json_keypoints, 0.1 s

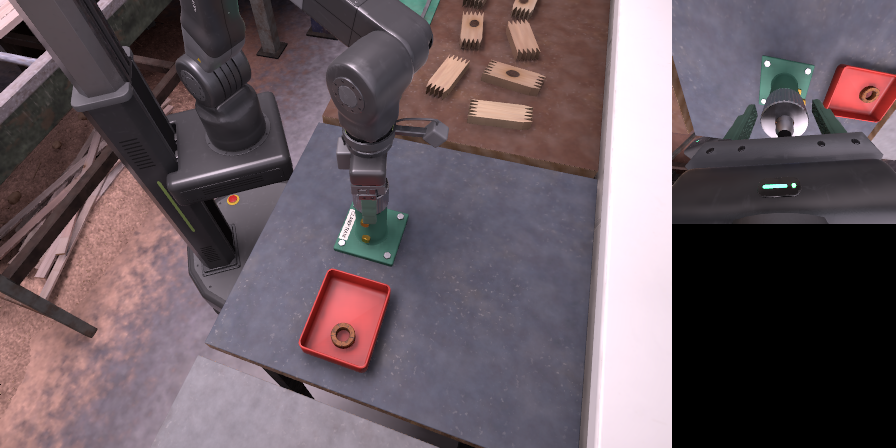R 285 -432 126, 0 0 -100, -33 -94 0, 80. Camera 182 -814 674, 5 53 -85, 97 -24 -9
{"arm": {"points": [284.4, -431.7, 245.8, 301.0, -384.5, 125.9, 268.2, -478.8, 125.8]}}

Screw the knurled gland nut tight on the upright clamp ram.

{"arm": {"points": [284.0, -432.0, 253.1, 300.8, -384.9, 133.2, 267.7, -479.0, 133.1]}}
